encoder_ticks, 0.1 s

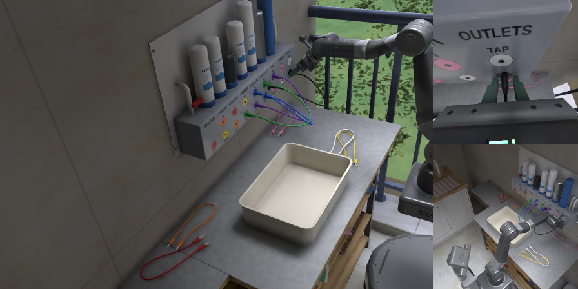R joints 7 29 68 7 38 -10, 722 -129 1126, 71 -1 -70, -1 -100 0, 28. Torso joints 403. Base. Camera -15 1428 1992, 51 -64 -58, -83 -54 -13
2127,2376,2823,2130,2480,1933,28,403,0,0,2048

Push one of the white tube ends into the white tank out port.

2130,2363,2830,2132,2486,1930,28,403,0,0,2048
